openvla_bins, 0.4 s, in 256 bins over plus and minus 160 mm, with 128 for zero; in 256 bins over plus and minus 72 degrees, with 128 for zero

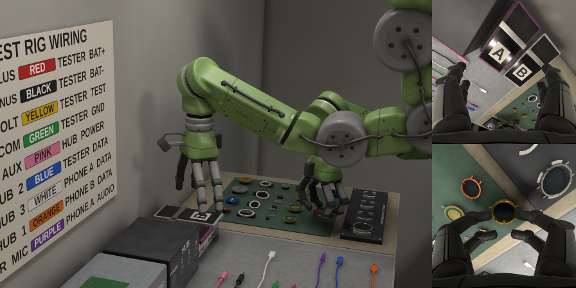R 251 167 1463, -2 96 29, 50 26 -83, 35, tips 18 -25 131, 18 26 131, -18 19 129, -18 -19 129. L -38 111 1304, -2 96 29, -37 -28 89, 126, tips 18 74 147, 18 -74 147, -18 -74 147, -18 74 147. Base. Camera 1412, 2 -96 -29

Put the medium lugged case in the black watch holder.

148 119 140 126 185 145 41 128 128 128 128 128 128 128 128 128 128 128 128 128 128 128 128 128 128 255 128 128 128 128 128 128 128 128 128 128 128 128 128 128 128
